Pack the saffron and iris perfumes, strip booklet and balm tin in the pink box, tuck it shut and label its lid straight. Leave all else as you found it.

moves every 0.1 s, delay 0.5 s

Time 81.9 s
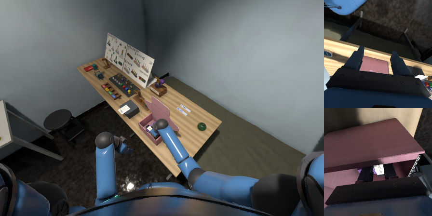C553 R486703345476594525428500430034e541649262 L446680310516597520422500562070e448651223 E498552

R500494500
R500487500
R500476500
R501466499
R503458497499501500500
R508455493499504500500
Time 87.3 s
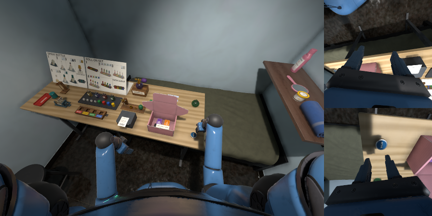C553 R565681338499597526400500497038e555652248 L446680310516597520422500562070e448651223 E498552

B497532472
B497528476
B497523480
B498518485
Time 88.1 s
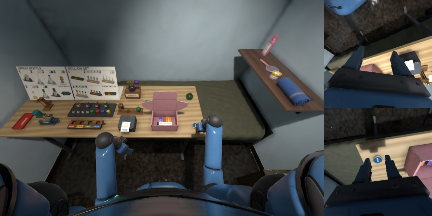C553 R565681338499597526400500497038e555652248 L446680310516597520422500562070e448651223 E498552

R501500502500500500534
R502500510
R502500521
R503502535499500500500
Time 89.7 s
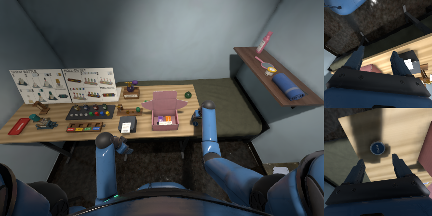C553 R569696368499598520400499496072e558644277 L446680309516597520422500562070e447651223 E498552

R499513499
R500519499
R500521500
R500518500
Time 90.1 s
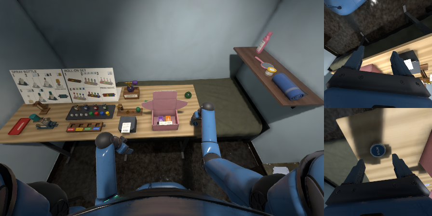C553 R569698368499598521400499496072e558645277 L446680309516597520422500562070e447651223 E498552

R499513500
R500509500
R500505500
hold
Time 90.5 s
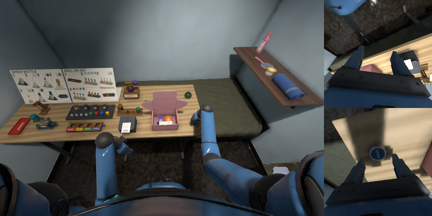C553 R569703368499598521400499496072e558645277 L446680310516597520422500562070e448651223 E498552

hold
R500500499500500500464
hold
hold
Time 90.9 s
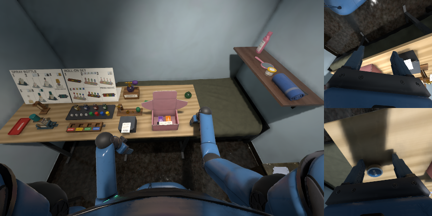C553 R569710368499598521400499496072e558644277 L446680310516597520422500562070e447651223 E498552

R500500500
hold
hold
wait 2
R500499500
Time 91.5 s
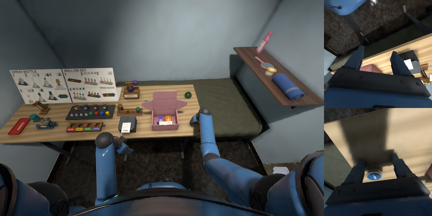C553 R569710368499598521400500496068e558645277 L446680310516597520422500562070e448651223 E498552

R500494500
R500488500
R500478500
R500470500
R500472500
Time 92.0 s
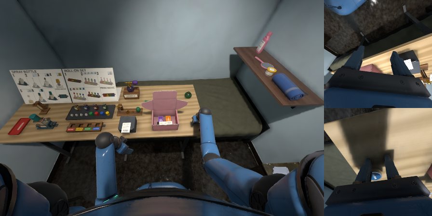C553 R569710368499598521400500496036e558645277 L446680310516597520422500562070e448651223 E498552

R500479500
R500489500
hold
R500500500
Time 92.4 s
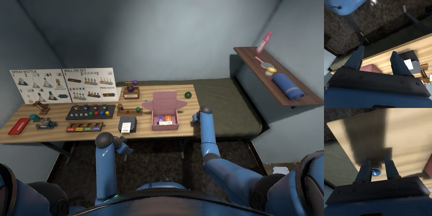C553 R569705368499598521400499496036e558645276 L446680309516597520422500562070e447651223 E498552

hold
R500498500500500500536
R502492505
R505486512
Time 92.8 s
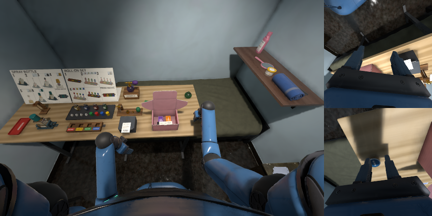C553 R569695368499598521400500496036e558645277 L446680310516597520422500562070e448651223 E498552

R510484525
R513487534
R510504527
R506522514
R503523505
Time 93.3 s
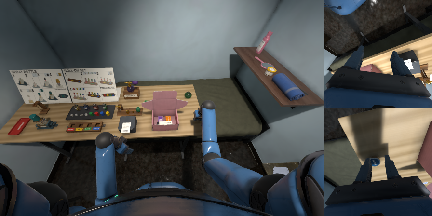C553 R569694369499598521400499496036e558644278 L446680310516597520422500562070e448651223 E498552

R501513501
R499506499
hold
hold
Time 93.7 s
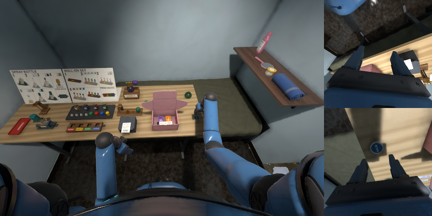C553 R573691380499598521400499496063e561637289 L446680309516597520422500562070e447651223 E498552

hold
R500506500
R500513500
R499518500
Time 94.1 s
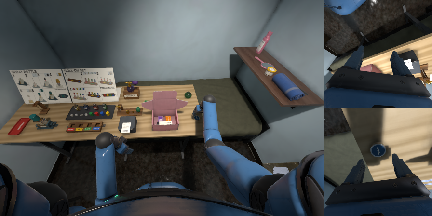C553 R574698382499598521400499496072e562636291 L446680310516597520422500562070e447651223 E498552

R499521500
R499518500
R500513500
R500508500
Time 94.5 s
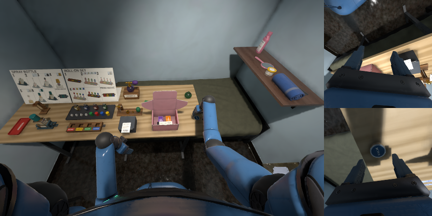C553 R574699382499598521400499496072e562637291 L446680309516597520422500562070e447651223 E498552

R500505500
hold
hold
R500500500500500500464
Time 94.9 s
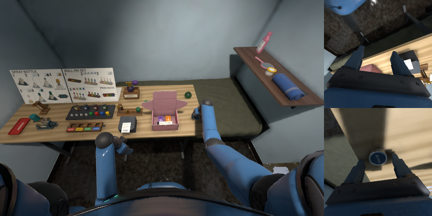C553 R574707382499598521400499496072e562636292 L446680310516597520422500562070e447651223 E498552

hold
hold
hold
hold
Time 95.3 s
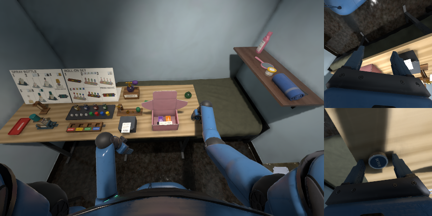C553 R574710382499598521400499496072e562635293 L446680310516597520422500562070e448651223 E498552

R500500500500500500500
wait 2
R500499500
R500494500
R500488500
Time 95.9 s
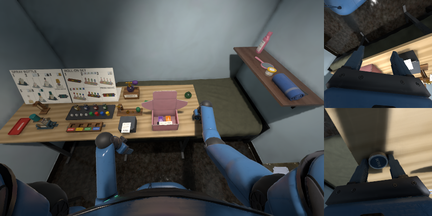C553 R574710382499598521400500496047e562635293 L446680310516597520422500562070e447651223 E498552

R500478499
R500470499
R500472500
R500479500
R500489500
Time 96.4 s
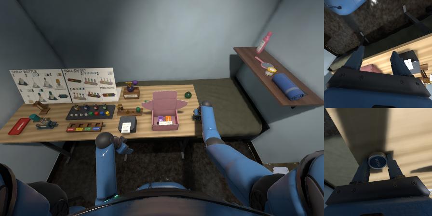C553 R574709382499598521400500496046e562635292 L446680309516597520422500562070e447651223 E498552

R500497500
hold
hold
R498491500
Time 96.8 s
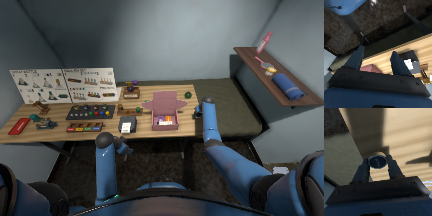C553 R574698382499598521400500497046e561637291 L446680310516597520422500562070e447651223 E498552

R495482499
R483475495
R470472491
R462474488
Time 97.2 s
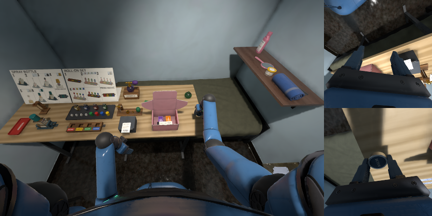C553 R574695382499598521400500497046e561637291 L446680309516597520422500562070e447651223 E498552

R458478486
R456481484
R456485483
R454489487
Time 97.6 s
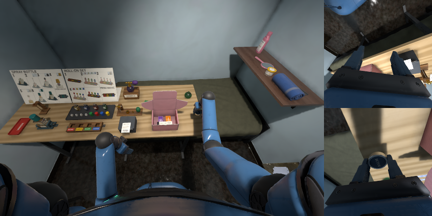C553 R568687381499598521400500497046e560637290 L446680309516597520422500562070e447651223 E498552

R452493493
R451497500
R450501505
R450505508
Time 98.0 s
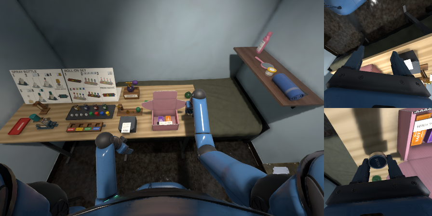C553 R550677374500598521400500497046e553640285 L446680310516597520422500562070e448651223 E498552

R453509509
R461519508
R470529507
R484536504
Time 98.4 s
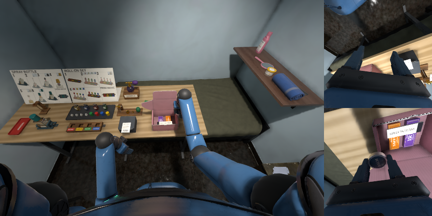C553 R528675372500598521400500497046e545640285 L446680310516597520422500562070e447651223 E498552

R496539501
R500535500
R501527500
R501519500
